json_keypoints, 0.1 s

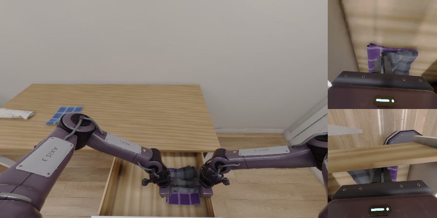R 292 -178 728, -7 12 -99, -100 0 7, 6. L 293 -33 729, -7 -26 -96, 100 -1 -7, 6. Base. Head 0 45. Camera 137 -2 1482, 70 0 -71, 0 -100 0
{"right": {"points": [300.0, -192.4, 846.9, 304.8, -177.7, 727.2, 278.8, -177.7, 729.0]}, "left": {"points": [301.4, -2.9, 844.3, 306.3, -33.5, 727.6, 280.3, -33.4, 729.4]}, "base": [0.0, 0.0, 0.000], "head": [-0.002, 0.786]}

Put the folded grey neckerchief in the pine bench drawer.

{"right": {"points": [282.2, -193.2, 829.9, 283.3, -178.4, 710.2, 258.3, -178.3, 712.6]}, "left": {"points": [283.5, -2.7, 826.5, 284.8, -33.3, 709.8, 259.7, -33.1, 712.2]}, "base": [0.1, 0.1, 0.000], "head": [-0.001, 0.786]}
